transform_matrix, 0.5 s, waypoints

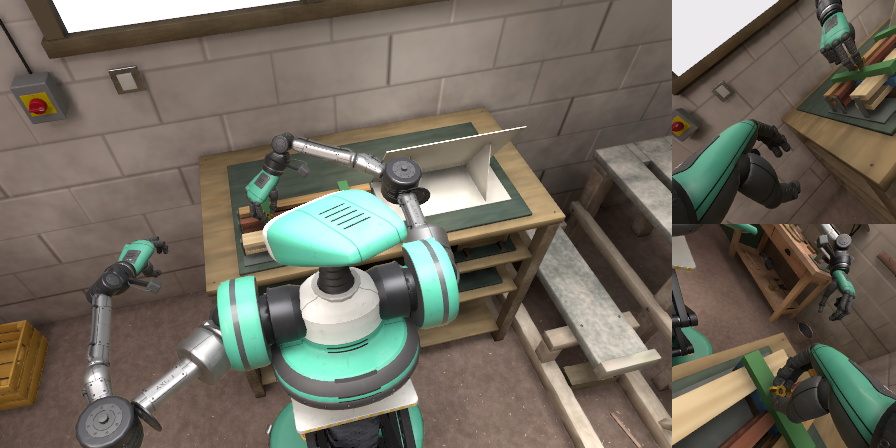R 476 118 127, 0 0 -100, -51 86 0, 10, tips 15 32 125, 24 55 125, 6 57 125, -10 44 56, -22 42 51. L 375 419 139, 39 -15 -91, -85 31 -41, 42, tips 15 -18 125, 24 -76 125, 6 -75 125, -10 -41 66, -22 -39 59. Base. Camera -465 90 1141, 64 -12 -76, -22 -97 -4
right matrix: -0.859 -0.512 0.002 0.476 -0.512 0.859 -0.002 0.118 -0.001 -0.003 -1.000 0.127; gripper: 0.010; thumb: 0.015 0.032 0.125; index: 0.024 0.055 0.125; middle: 0.006 0.057 0.125; ring: -0.010 0.044 0.056; little: -0.022 0.042 0.051
left matrix: -0.348 -0.854 0.386 0.375 -0.938 0.315 -0.149 0.419 0.005 -0.414 -0.910 0.139; gripper: 0.042; thumb: 0.015 -0.018 0.125; index: 0.024 -0.076 0.125; middle: 0.006 -0.075 0.125; ring: -0.010 -0.041 0.066; little: -0.022 -0.039 0.059
base: 0.000 0.000 0.000

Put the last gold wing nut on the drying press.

right matrix: -0.863 -0.505 0.002 0.480 -0.505 0.863 -0.003 0.115 0.000 -0.004 -1.000 0.125; gripper: 0.000; thumb: 0.016 0.041 0.123; index: 0.023 0.052 0.124; middle: 0.006 0.054 0.124; ring: -0.010 0.043 0.057; little: -0.022 0.042 0.052
left matrix: -0.348 -0.854 0.386 0.376 -0.937 0.315 -0.149 0.419 0.006 -0.414 -0.910 0.138; thumb: 0.015 -0.018 0.124; index: 0.023 -0.076 0.126
